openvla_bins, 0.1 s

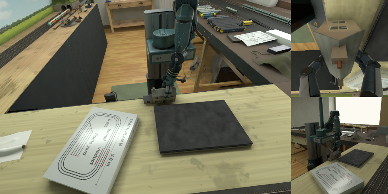R 110 -28 823, -24 72 65, 10 68 -73, 66, tips 0 -39 123, 10 41 124, -10 41 124. Camera 609, -7 -72 -69

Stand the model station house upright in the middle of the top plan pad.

127 130 130 128 128 128 196 128 128 128 128 128 128 128 128 128
